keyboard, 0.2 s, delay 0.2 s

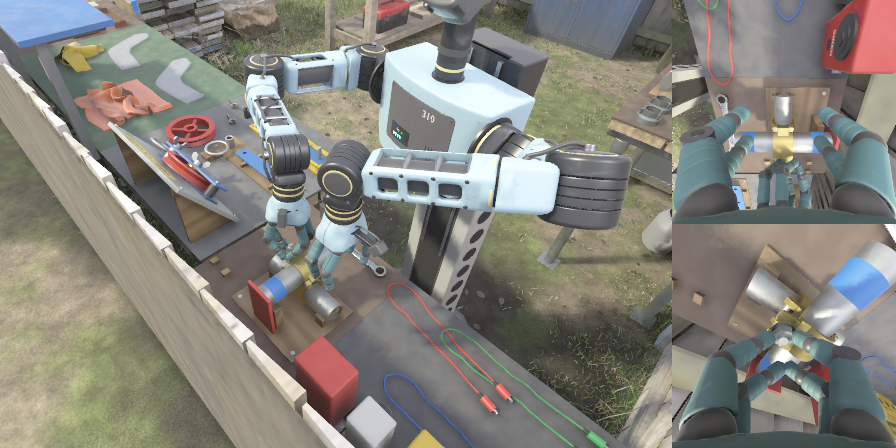R -84 662 566, -4 98 -20, 98 0 -18, 14, tips 19 -15 130, 19 15 131, -19 7 127, -19 -6 128. L 22 593 473, 0 100 0, -72 0 -69, 70, tips 18 43 131, 19 -43 132, -19 -43 131, -19 43 132. Base. Camera 809, 2 72 70, 100 -2 0

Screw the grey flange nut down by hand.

R> a3 w5 e24 x14
